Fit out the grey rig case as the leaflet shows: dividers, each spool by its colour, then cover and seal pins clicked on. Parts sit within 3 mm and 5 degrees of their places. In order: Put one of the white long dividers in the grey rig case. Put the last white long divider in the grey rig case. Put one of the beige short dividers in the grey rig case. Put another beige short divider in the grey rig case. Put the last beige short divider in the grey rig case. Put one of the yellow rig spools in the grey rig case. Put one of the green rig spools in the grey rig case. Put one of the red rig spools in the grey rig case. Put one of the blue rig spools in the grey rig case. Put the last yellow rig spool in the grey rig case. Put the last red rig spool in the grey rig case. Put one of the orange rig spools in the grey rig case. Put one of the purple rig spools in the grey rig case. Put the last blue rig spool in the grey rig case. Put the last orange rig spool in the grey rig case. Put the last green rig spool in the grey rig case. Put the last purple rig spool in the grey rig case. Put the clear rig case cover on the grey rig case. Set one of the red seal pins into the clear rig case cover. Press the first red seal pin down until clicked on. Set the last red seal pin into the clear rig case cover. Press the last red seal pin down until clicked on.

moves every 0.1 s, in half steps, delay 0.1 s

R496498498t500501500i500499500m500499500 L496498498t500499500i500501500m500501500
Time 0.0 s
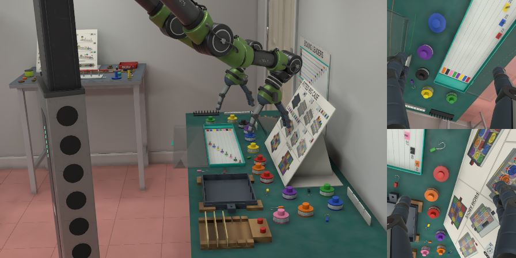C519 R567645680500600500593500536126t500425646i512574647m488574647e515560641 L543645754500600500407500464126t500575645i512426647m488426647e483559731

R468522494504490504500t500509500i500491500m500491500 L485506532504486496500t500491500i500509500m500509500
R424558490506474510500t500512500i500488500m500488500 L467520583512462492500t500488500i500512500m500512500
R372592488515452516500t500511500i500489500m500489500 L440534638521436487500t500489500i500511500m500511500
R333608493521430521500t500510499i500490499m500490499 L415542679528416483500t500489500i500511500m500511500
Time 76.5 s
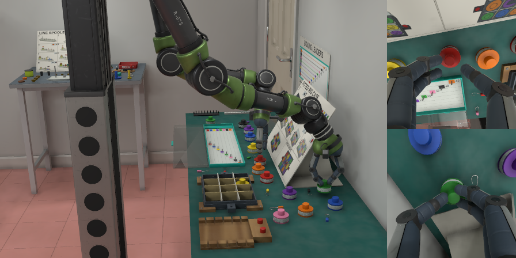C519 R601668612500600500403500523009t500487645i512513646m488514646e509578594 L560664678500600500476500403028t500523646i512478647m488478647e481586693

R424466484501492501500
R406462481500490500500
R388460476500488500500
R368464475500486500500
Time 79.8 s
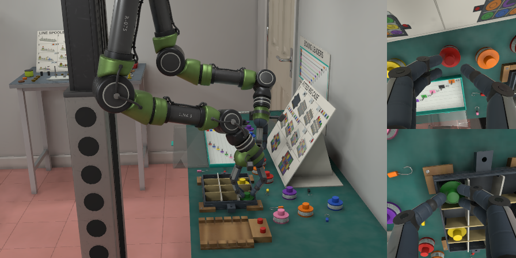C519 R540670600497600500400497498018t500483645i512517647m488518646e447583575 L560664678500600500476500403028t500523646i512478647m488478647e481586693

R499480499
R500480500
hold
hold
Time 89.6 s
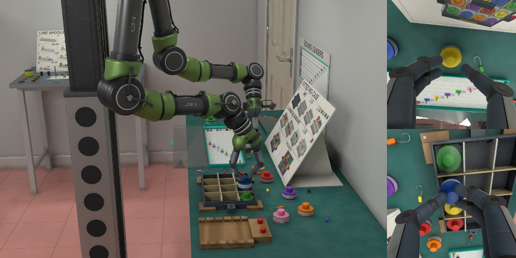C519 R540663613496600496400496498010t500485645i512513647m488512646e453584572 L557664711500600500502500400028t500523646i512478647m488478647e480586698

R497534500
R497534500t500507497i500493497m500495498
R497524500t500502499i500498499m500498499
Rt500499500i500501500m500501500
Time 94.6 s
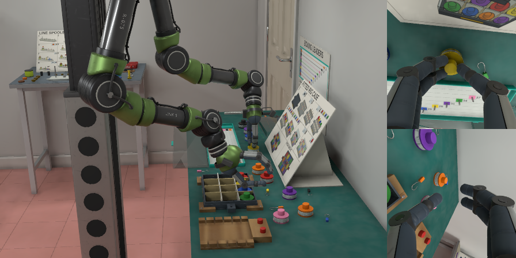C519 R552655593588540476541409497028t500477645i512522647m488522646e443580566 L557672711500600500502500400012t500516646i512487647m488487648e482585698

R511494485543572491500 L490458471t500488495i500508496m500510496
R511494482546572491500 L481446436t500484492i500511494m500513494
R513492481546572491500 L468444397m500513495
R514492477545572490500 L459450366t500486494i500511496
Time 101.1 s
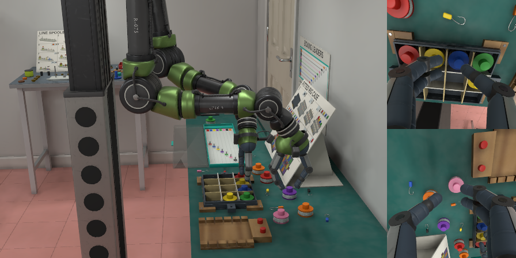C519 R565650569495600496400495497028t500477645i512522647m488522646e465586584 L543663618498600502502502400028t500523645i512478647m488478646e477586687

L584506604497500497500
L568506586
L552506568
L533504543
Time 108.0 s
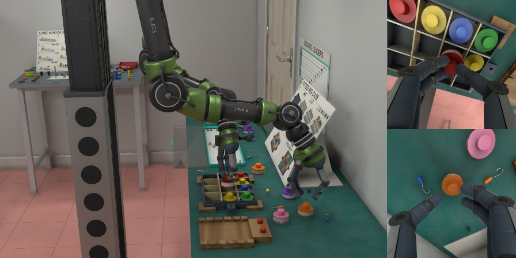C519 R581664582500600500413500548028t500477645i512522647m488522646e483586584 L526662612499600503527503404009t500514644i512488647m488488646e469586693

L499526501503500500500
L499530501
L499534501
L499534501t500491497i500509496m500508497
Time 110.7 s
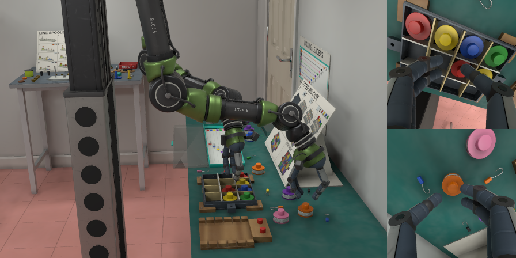C519 R581664582500600500413500549028t500477645i512522647m488522646e483586584 L532663621499600504527504404028t500523646i512479647m488478646e468586694

L583502633
L581506631497500497500
L577508624
L567508609499500499500
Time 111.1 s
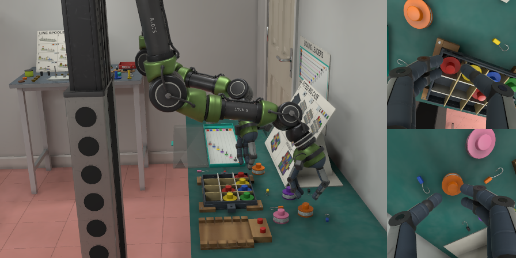C519 R581664582500600500413500549028t500477645i512522647m488522646e483586584 L545663642499600501527502404028t500523646i512479647m488478646e465586695

L554506588499500499500
L536504562
L520502535
hold
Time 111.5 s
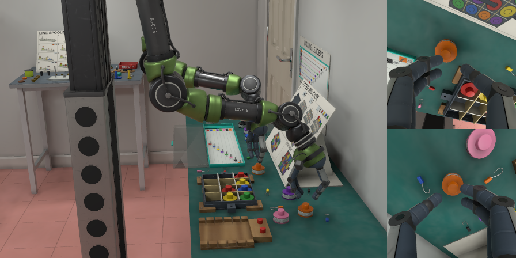C519 R581664582500600500413500549028t500477645i512522647m488522646e483586584 L555664657500600500527500404028t500523646i512479647m488478646e469586693

hold
hold
hold
L497514500
L496528498
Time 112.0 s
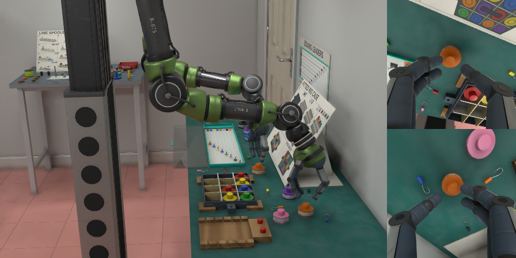C519 R581664582500600500413500549028t500477645i512522647m488522646e483586584 L556664659500600500527500404028t500523646i512479647m488478646e469586693

L496540498
L497540500
L497528500
hold
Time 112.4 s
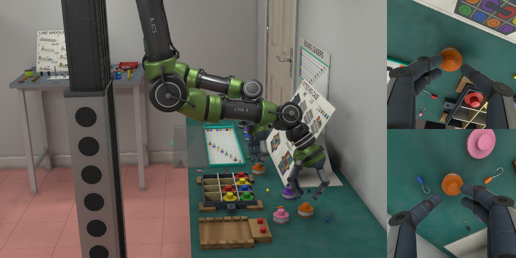C519 R581664582500600500413500549028t500477645i512522647m488522646e483586584 L556670659500600500527500404028t500523646i512479647m488478646e471586693

hold
Lt500495500i500505500m500504500
L499500501i500506500
Lt500495500m500504500
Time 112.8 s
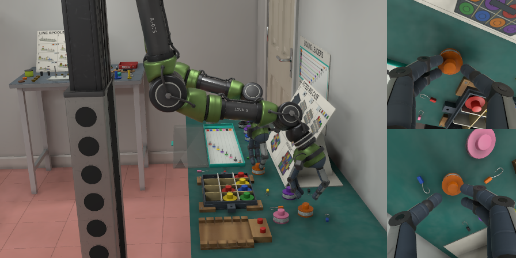C519 R581664582500600500413500549028t500477645i512522647m488522646e483586584 L556671659500600500527500404027t500522646i512479647m488478646e471586693

Lt500495500i500506500m500505500
Lt500495500i500506500
L497500500t500495500i500506500m500505500
Lt500499499i500501499m500505500
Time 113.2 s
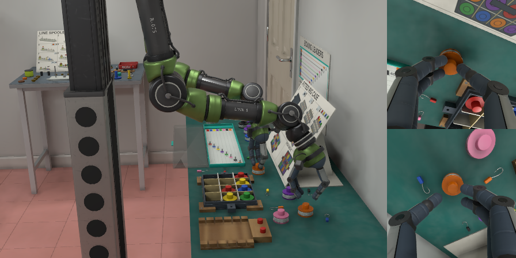C519 R581664582500600500413500549028t500477645i512522647m488522646e483586584 L556672659500600500527500404014t500516646i512486647m488484646e471586693

Lt500500499m500505500
Lt500495498i500505498m500502499
Lt500489497i500509498m500504498
Lt500486495i500511497m500506497
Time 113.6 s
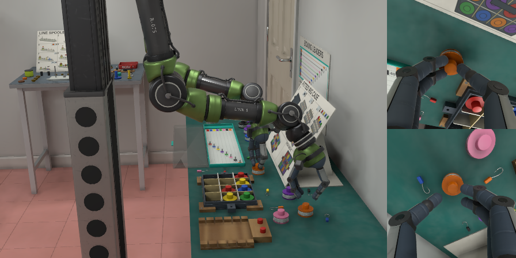C519 R581664582500600500413500549028t500477645i512522647m488522646e483586584 L556672659500600500527500404012t500516645i512487647m488487647e471586693

Lt500488496m500507497
L499496499
L493482495500498500500
L482462489501494501500t500490496
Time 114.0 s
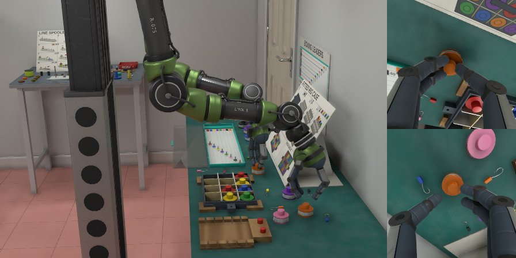C519 R581664582500600500413500549028t500477645i512522647m488522646e483586584 L556672659500600500527500404010t500513645i512488647m488486646e471586693

L459444472503488500500
L435434453504484502500
L409438436504478502500
L395448427503474500500
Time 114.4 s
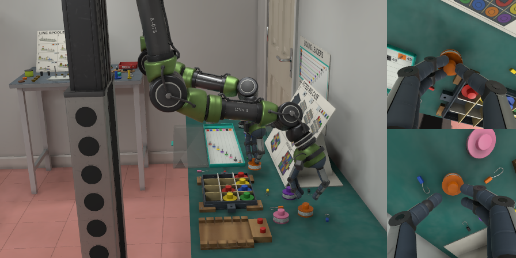C519 R582664582500600500413500549028t500477645i512522647m488522646e483586584 L551665655499600502532502405010t500513645i512487647m488486646e465586694

L391470425500474500500t500488495i500512495m500509496
L397488428496474498500t500487494i500513495m500510496
L412504439493478498500t500486493i500514494m500511495
L431512452493484498500t500490496i500510496m500507497
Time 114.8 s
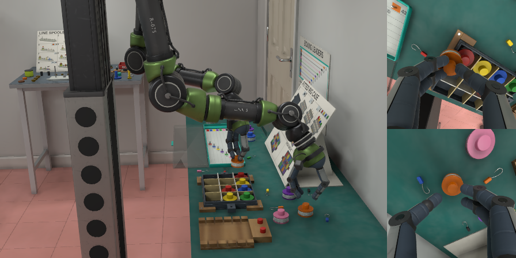C519 R581664582500600500413500549028t500477645i512522647m488522646e483586584 L535659644499600503545503411009t500513645i512488647m488486646e455585702

L457510469i500511496m500508497
Li500510496
L490502495
hold
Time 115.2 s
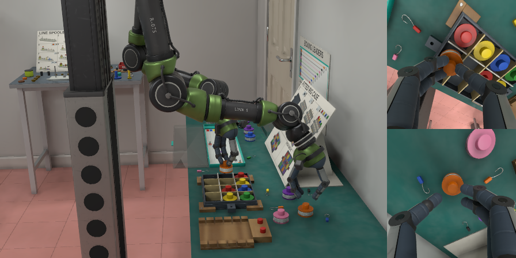C519 R581664582500600500413500549028t500477645i512522647m488522646e483586584 L526660638500600500551500414009t500513645i512488647m488486646e453584706

hold
hold
L499508499504498499500
L500516497510498499500
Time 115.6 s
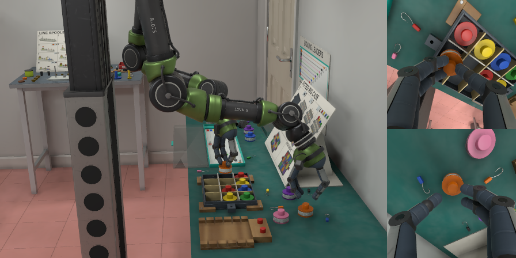C519 R581664582500600500413500549028t500477645i512522647m488522646e483586584 L526660637500600500551500414009t500513645i512488647m488486646e453584707

L500520497
L499522499
L497526500
L497530500
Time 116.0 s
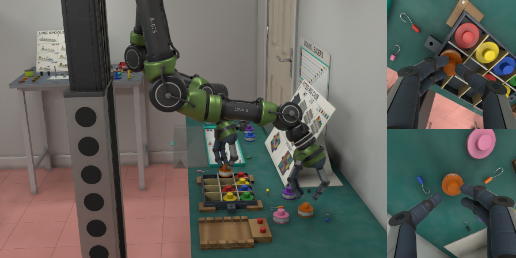C519 R581664582500600500413500549028t500477645i512522647m488522646e483586584 L526664637500600504552504415009t500513645i512488647m488486646e455585706

L499534501
L499534501t500493498i500508497m500506498
L500524500t500498499i500503499m500502499
Lt500501500i500499500m500499500
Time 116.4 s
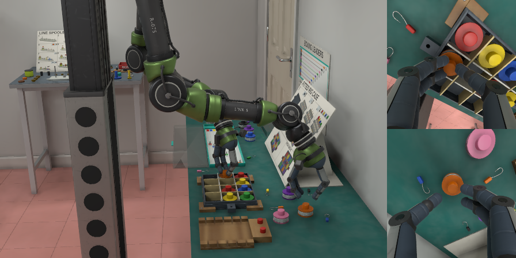C519 R581664582500600500413500549028t500477645i512522647m488522646e483586584 L526669637500600504552504415010t500514645i512488647m488486646e456585705

Lt500502500i500498500m500498500
L497502500t500503500i500496500m500496500
Lt500503500i500496500m500496500
hold
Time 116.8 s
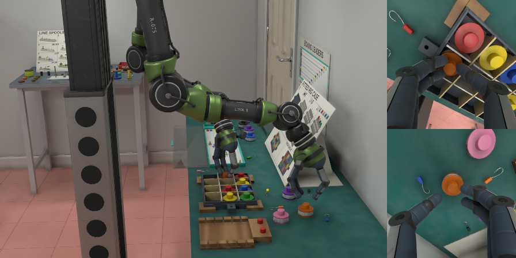C519 R581664582500600500413500549028t500477645i512522647m488522646e483586584 L526670637500600504552504415015t500517645i512485647m488483646e457585704

Li500497500m500499500
L499498501t500502500m500501500
L499488501
L499480501t500502500
L497480500
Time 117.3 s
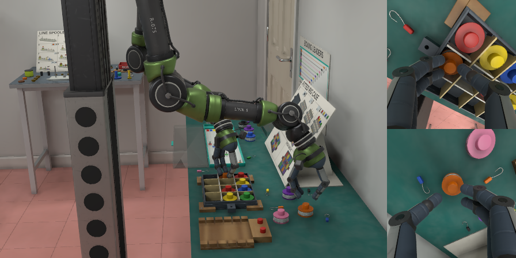C519 R581664582500600500413500549028t500477645i512522647m488522646e483586584 L526670637500600504552504415019t500518645i512481647m488482646e456585704

hold
Li500500499m500499500
hold
hold
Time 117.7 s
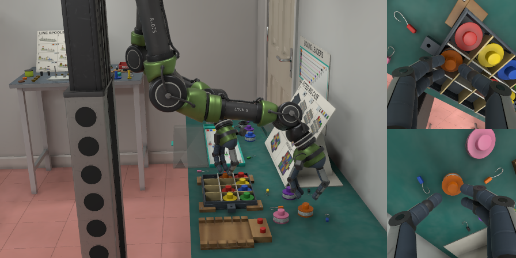C519 R581664582500600500413500549028t500477645i512522647m488522646e483586584 L526667637500600504552504415020t500519645i512482647m488482646e456585705

L503488519t500504500i500496500m500496500
L510480542500498500500
L520480583500494500500i500497500
L530486618499492499500
L535494645499490499500
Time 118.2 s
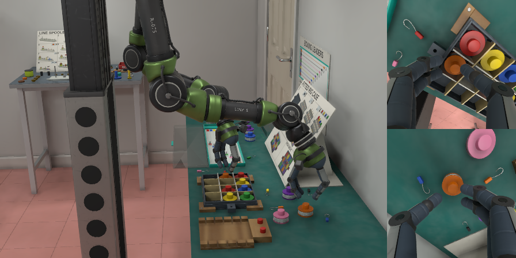C519 R581664582500600500413500549028t500477645i512522647m488522646e483586584 L528665642500600504553504415027t500523645i512478647m488479646e453584705

L540498660499490499500
L542498666499490499500
L542498668500492500500
L542498668500492500500
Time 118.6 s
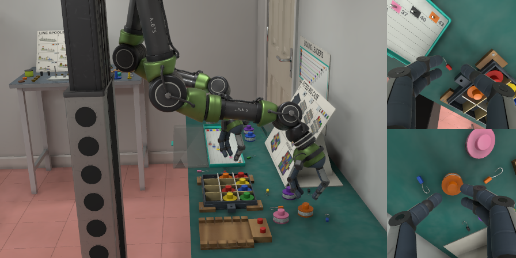C519 R581664582500600500413500549028t500477645i512522647m488522646e483586584 L534665666500600503557502418028t500523645i512478646m488478646e444583699

L543500670501490499500
L542500671501490499500
L542498671501490499500
L542498671500490500500
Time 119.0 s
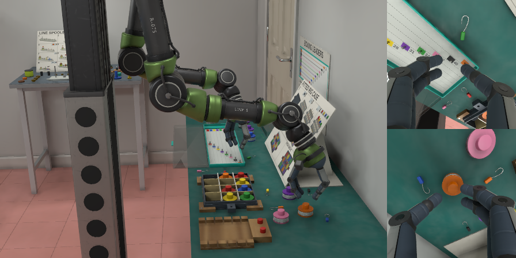C519 R581664582500600500413500549028t500477645i512522647m488522646e483586584 L541665693500600501561501421028t500523645i512478646m488478646e449584689

L543498673500490500500
L543498673501490501500
L543498673501490501500
L543498673501492501500
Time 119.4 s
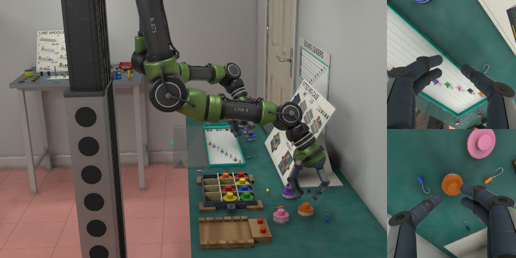C519 R581664582500600500413500549028t500477645i512522647m488522646e483586584 L548665719500600500566500425028t500523645i512478646m488478646e464586690

L542498671500492500500
L539496665500492500500
L536496655500490500500
L530496631
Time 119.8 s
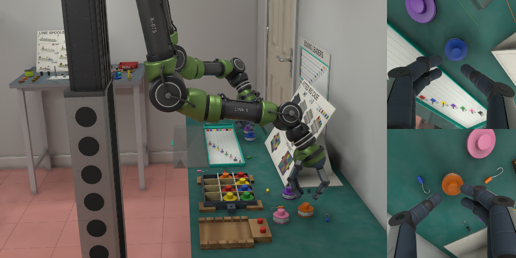C519 R581664582500600500413500549028t500477645i512522647m488522646e483586584 L555665747500600500569500428028t500523645i512478646m488478646e481585704

L525496601501494501500
L515496562
hold
L499496508501498499500
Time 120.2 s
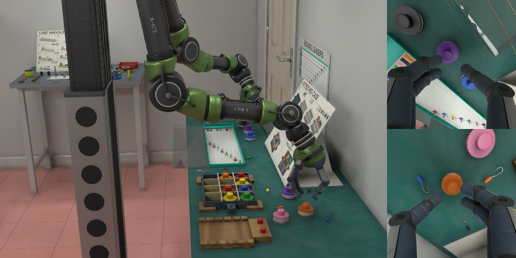C519 R581664582500600500413500549028t500477645i512522647m488522646e483586584 L559665765500600499572500430028t500523645i512478646m488478646e491580717

hold
hold
hold
hold
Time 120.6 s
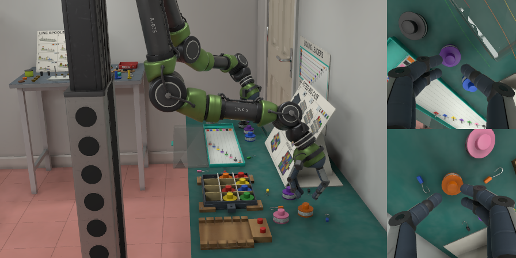C519 R581664582500600500413500549028t500477645i512522647m488522646e483586584 L559664766500600500572500431028t500523645i512478646m488478646e491580718

hold
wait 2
L497514497
L496528498
L497540500
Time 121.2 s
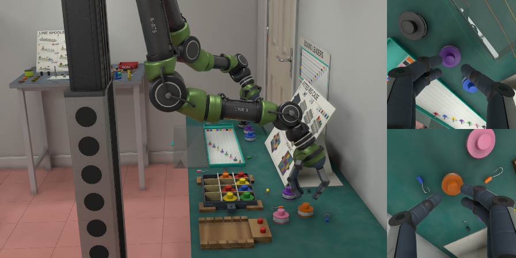C519 R581664582500600500413500549028t500477645i512522647m488522646e483586584 L559665766500600500572500431028t500523645i512478646m488478646e491580718

L497538500t500496500i500504500m500503500
L499528499i500505500m500504500
L499516499t500496500
Lt500496500i500505500m500504500
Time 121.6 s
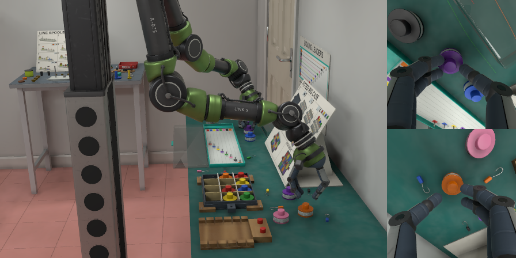C519 R581664582500600500413500549028t500477645i512522647m488522646e483586584 L559671766500600500572500431022t500520645i512481646m488480646e493579720

Lt500496500i500505500m500504500
Lt500496500i500505500m500504500
Lt500496500i500505500m500504500
Lt500501500i500501500m500504500
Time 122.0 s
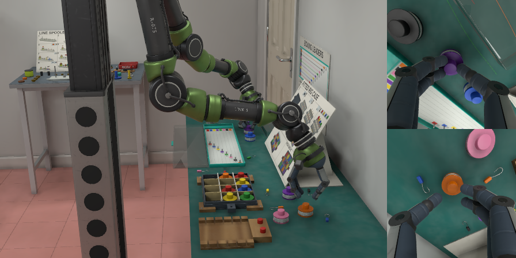C519 R581664582500600500413500549028t500477645i512522647m488522646e483586584 L559672766500600500572500431014t500516645i512486647m488485646e494579721

Lt500501500m500504500
Lt500497499i500503499m500501500
Lt500490497i500507498m500503499
Lt500489496i500507497m500504498
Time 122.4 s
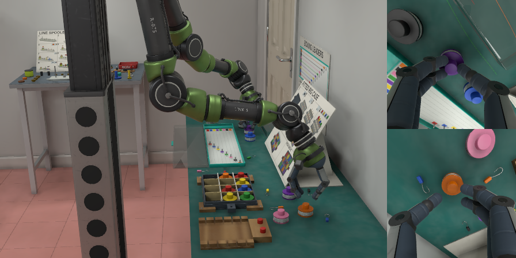C519 R581664582500600500413500549028t500477645i512522647m488522646e483586584 L559672766500600500572500431013t500516645i512487647m488487647e494579721

Lt500490496i500508497m500506497
Lt500490496i500509497m500507497
L497494497
L495474488500502500500t500491497
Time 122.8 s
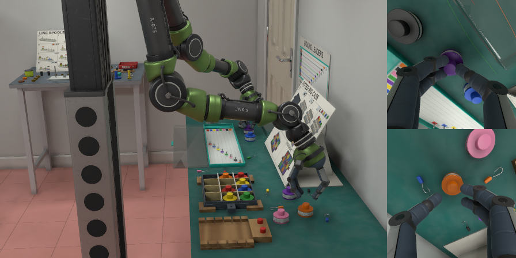C519 R581664582500600500413500549028t500477645i512522647m488522646e483586584 L559672766500600500572500431010t500514645i512487647m488487646e494579721

L492450475500504500500
L485428441500506500500
L475418405500510500500
L467424369500514500500t500490496i500510496m500508497
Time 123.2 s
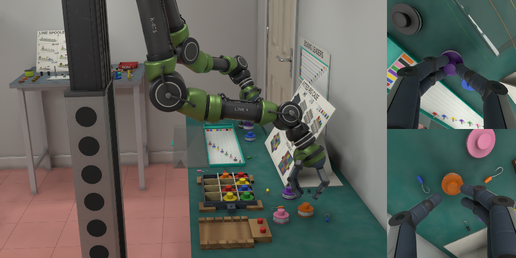C519 R581664582500600500413500549028t500477645i512522647m488522646e483586584 L558665762500600500571500429010t500514645i512487647m488487646e490581716

L460436346500516500500t500488495i500511495m500510496
L458454332500518500500t500487494i500512495m500511496
L455468326499518501500
L456482323499518501500
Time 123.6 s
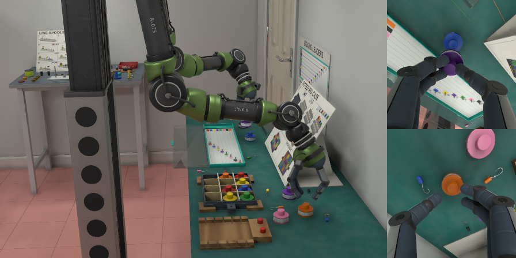C519 R581664582500600500413500549028t500477645i512522647m488522646e483586584 L553655738500600501564500424009t500513645i512488646m488487646e476586700

L456492323499518501500
L456496323499520499500
L453498323499520499500
L453500323497520500500
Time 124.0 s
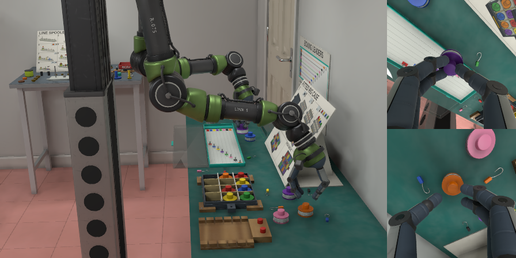C519 R581664582500600500413500549028t500477645i512522647m488522646e483586584 L546653710500600501556501417009t500513644i512488646m488487646e461586689

L453500323497518500500
L454502324497518500500
L456500323497518500500
L456502323497520500500
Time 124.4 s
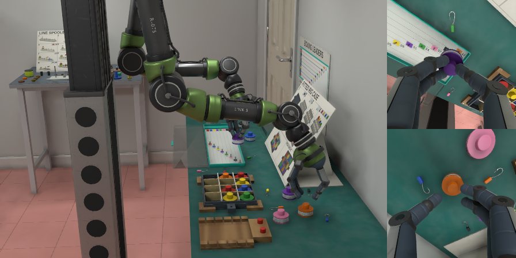C519 R581664582500600500413500549028t500477645i512522647m488522646e483586584 L540653682500600501548501412009t500513644i512488646m488487646e447584691

L454502321497520500500
L454504321496520498500
L454508324496518498500
L457518330497518500500
